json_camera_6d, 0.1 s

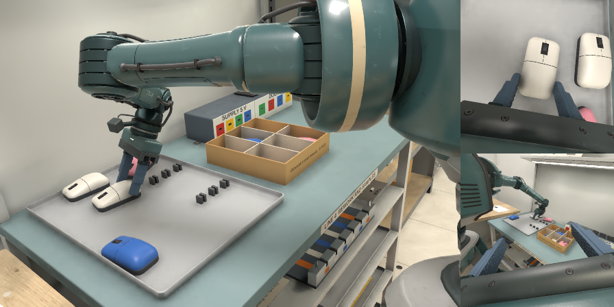R 576 -226 718, -99 12 8, -3 -72 69, 110. L -237 72 902, -32 94 12, -63 -30 72, 57. Base. Camera 455, -7 -91 -41
{"right": {"position": [0.576, -0.226, 0.718], "rotation": [-0.139, -0.679, -0.721, -0.030, -0.725, 0.688], "gripper": 0.110}, "left": {"position": [-0.237, 0.072, 0.902], "rotation": [-0.712, -0.157, -0.684, -0.625, -0.300, 0.720], "gripper": 0.057}, "base": [0.000, 0.000, 0.000]}

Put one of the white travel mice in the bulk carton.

{"right": {"position": [0.576, -0.226, 0.718], "rotation": [-0.139, -0.679, -0.721, -0.030, -0.725, 0.688], "gripper": 0.110}, "left": {"position": [-0.240, 0.063, 0.896], "rotation": [-0.713, -0.156, -0.684, -0.625, -0.302, 0.720], "gripper": 0.056}, "base": [0.000, 0.000, 0.000]}
